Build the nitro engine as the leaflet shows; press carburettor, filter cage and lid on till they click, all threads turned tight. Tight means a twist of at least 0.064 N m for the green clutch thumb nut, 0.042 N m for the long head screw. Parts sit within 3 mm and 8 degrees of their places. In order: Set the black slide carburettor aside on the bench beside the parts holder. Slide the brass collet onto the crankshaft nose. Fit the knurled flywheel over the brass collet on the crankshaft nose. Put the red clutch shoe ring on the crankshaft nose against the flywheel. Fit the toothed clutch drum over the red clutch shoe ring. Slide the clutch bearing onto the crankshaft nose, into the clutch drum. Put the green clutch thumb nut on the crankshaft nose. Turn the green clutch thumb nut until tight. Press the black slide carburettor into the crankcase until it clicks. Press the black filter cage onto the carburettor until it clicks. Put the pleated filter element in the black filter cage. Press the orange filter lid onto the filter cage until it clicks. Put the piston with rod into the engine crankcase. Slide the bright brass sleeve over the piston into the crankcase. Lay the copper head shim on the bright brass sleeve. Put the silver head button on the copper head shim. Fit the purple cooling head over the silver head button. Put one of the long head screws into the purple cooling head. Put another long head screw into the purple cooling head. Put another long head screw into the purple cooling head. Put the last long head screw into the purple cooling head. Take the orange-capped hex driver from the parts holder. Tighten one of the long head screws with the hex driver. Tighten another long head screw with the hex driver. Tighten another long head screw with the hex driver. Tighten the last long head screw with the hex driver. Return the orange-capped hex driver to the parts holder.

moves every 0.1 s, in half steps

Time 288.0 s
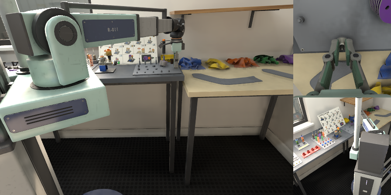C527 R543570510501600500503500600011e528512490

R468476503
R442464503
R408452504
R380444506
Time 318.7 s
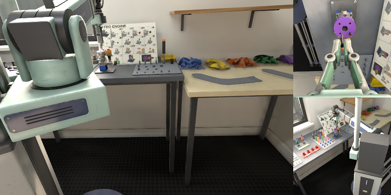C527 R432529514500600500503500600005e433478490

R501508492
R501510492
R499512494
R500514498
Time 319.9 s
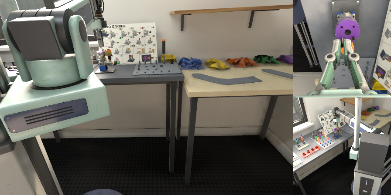C527 R432535513500600500503500600005e433483488

R500514500
R500514500
R500516500
R500516500
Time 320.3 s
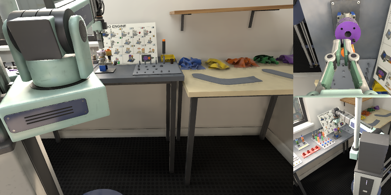C527 R432537513500600500503500600005e433485488

R500516500
R500516500
R500516500
R500516500
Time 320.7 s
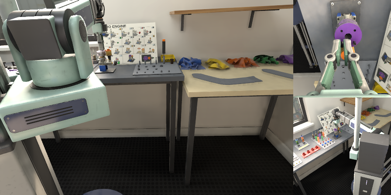C527 R432540513500600500503500600005e433487488

R500512500
R500508500
hold
hold
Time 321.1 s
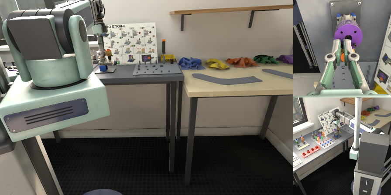C527 R432541513500600500503500600005e433488488

R500502500500500500510
R500502500500500500506
hold
hold
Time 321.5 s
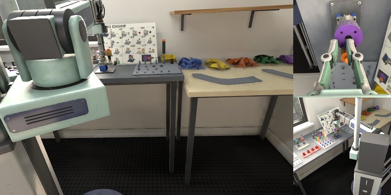C527 R432541513500600500503500600016e433489488

R500498500
R500490500
R508476503
R519460508
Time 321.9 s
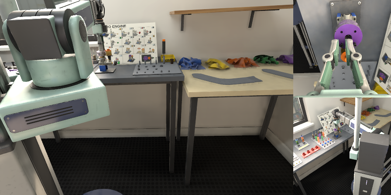C527 R432540513500600500503500600012e433488488

R544458516500500500507
R571468528
R600492540
R625514549
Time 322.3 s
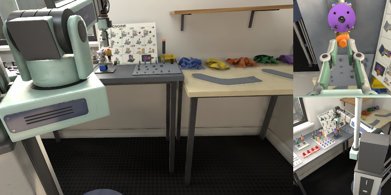C527 R441535516500600500503500600019e441483492

R639532554
R646542558
R647546558
R649548557
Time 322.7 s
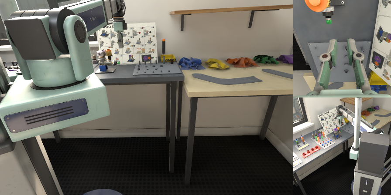C527 R463540525499600500503500600019e459487500

R649548557
R649548557
R646548558
R641550556
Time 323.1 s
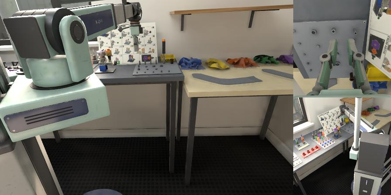C527 R485548534499600500503500600019e479493510

R625550549
R602552539
R571548526
R539542515
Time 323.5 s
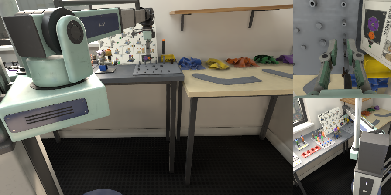C527 R503556540499600500503500600019e494500517

R519528506
hold
hold
hold
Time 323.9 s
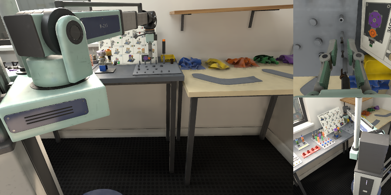C527 R505559541500600500503500600019e496503518

hold
R498506500
R498512500
R498516500
R500516500
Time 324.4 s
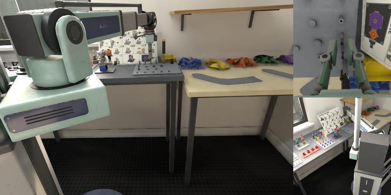C527 R505561541500600500503500600019e496504518

hold
R500506500500502500481
hold
hold
